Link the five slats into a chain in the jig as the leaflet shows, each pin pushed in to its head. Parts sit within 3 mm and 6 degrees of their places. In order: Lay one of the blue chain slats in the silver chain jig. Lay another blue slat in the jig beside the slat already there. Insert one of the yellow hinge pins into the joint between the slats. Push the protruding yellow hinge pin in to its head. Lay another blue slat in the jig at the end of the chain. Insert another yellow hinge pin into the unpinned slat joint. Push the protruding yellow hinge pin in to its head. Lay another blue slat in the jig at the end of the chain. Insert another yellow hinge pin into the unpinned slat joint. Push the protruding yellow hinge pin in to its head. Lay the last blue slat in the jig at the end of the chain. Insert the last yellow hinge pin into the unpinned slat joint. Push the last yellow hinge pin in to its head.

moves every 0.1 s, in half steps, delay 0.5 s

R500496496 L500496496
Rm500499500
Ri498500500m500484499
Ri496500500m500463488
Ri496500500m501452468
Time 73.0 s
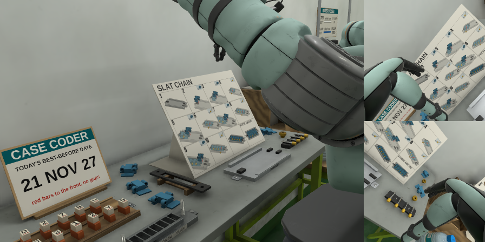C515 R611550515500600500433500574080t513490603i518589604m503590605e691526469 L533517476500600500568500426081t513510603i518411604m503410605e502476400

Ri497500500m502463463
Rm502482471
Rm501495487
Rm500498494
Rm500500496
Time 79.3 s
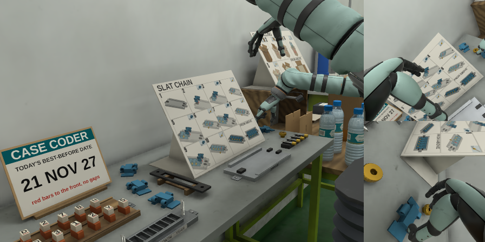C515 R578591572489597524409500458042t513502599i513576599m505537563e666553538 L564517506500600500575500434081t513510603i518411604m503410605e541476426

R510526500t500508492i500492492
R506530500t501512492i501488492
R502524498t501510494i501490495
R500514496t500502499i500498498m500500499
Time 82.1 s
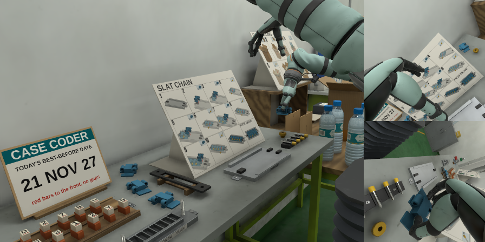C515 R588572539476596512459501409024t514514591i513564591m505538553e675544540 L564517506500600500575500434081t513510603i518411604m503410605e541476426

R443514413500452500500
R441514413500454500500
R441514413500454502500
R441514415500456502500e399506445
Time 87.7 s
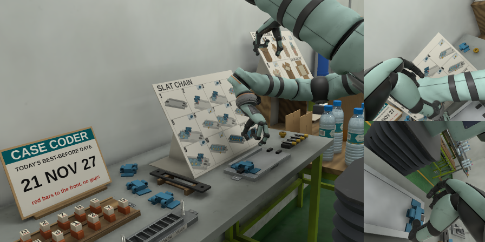C515 R549581482479597491537499407033t513508592i513571593m505537562e613550521 L563518505500600500575500434032t513491602i513430600m505464562e541476426

R543486551498566496500 L423538443498504500500
R543486553498566496500 L421538443498504500500
R543486553496564496500e576486515 L421536443498504500500
R543484551496564496500e572484509 L421536443500504500500
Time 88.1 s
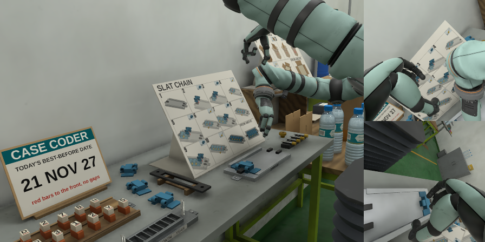C515 R559579494481598502486499401033t513508592i513571593m505537562e633554532 L550524496500600500573500432032t513492600i513431599m505463561e530479418

R543484551498566496500e568478507 L419538443500504500500
R543486551498566496500 L421538443500504500500
R543486553496566496500 L423538443500504500500
R543484553496566498500 L421536443498504500500
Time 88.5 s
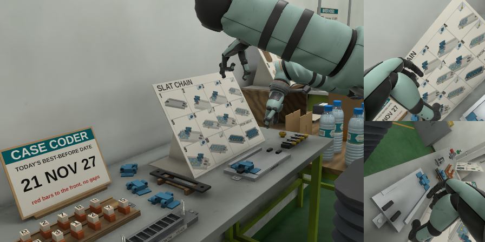C515 R569576507487599509438499421033t513508592i513571593m505537562e653551538 L532533484500600500570500429042t512498599i513424599m505463563e517488401

R543486553496566500500 L421536443498504500500
R543486555496566498500 L421538443500504500500
R543486555496566498500e538470495 L421538445500504500500
R543486553496566500500 L421538445500504502500
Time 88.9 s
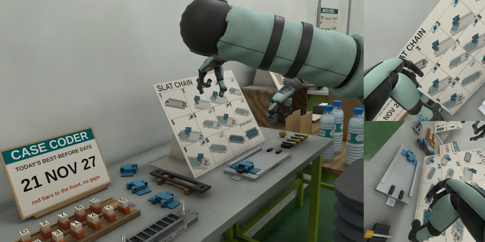C515 R578573519495599511408499462033t513508592i513571593m505537562e669546540 L514542472500600501568500427042t512498599i513424599m505463563e510498384

R545486553496566502500 L421538443502504502500
R545486555496566502500 L421538443500504500500
R545486553496566500500 L421542449500504500500
R545486555498566500500 L425552461500504502500
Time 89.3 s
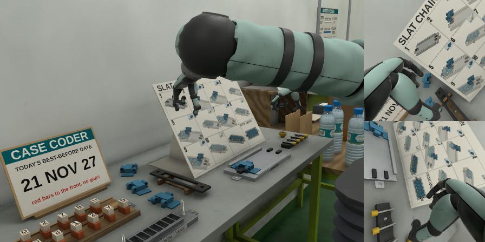C515 R588570532501600509401499513033t513508592i513571593m505537562e682537539 L496551459501600500565499424042t512498599i513424599m505463563e509505368

R545486555498566502500 L436566487500504502500
R545486555498566502500 L450578513500506500500
R545486555498566502500 L466586526
R543486551500562502500 L482584530500502502500
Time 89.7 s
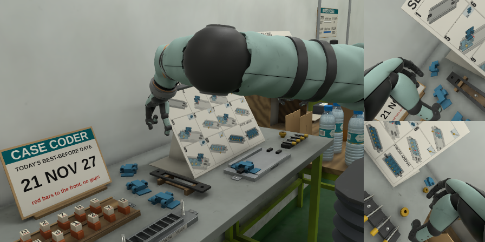C515 R598568544502600504420499560033t513508592i513571593m505537562e689529538 L478561447501600500563499422042t512498599i513424599m505463563e511510357

R535488540500550502500 L494570522
R524490528500536502500 L500552510
R516494514500520500500 L504526502
hold
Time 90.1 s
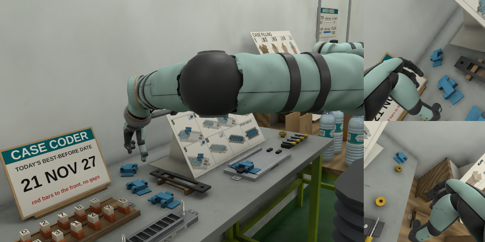C515 R607565556501600501459500591033t513508592i513571593m505537562e692522537 L465577446501600500559499420042t512498599i513424599m505463563e509518360

hold
hold
hold
hold
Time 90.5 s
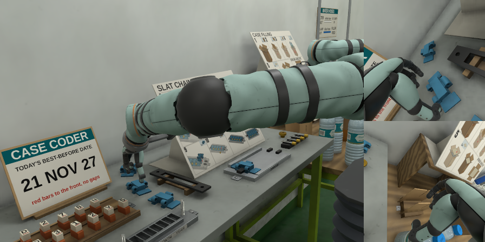C515 R614563565499600500492500600033t513508592i513571593m505537562e692519537 L463592449501600500559499419042t512498599i513424599m505463563e507527366

hold
R502498498 L502494498
hold
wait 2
L506514506502502500500t501495494i500505493
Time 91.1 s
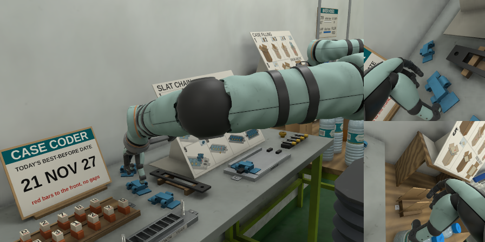C515 R614563565500600500494500600033t513508592i513571593m505537562e691519537 L463592450500600500559500419042t512498599i513424599m505463563e507528367

L510532512t501489491i501511492
L508532508500500502500t501489492i501511493
L504526502t500495499i500499500
L502516500t500494499i501508498m500500499
L502508498t500499500i500503500m501500500
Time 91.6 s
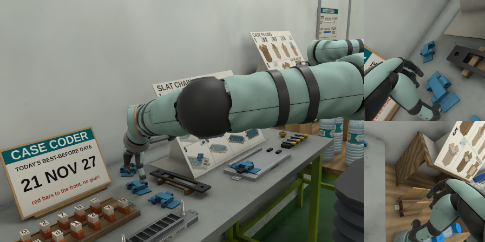C515 R614563565500600500493500600033t513508592i513571593m505537562e691519537 L463591449500600500559500419042t512498599i513424599m505463563e507528366

Lt500496498i500505498m500500499
Lt501488497i501510496m500500498
Lt502479494i503518492m500500497
Lt502482495i503516493
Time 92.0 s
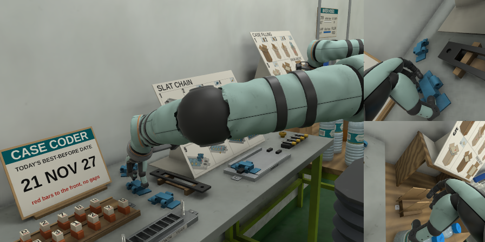C515 R614563565500600500493500600033t513508592i513571593m505537562e691519537 L464599451500600500559500419026t513487591i514434592m505463563e507532368

Lt502481494i503518493m500500497
Li502517494
L500494498t501484495i502515495m500500497
L502474498t500486495i502514495e498484502
L506450498t500488496i502512496m500500497e498470494
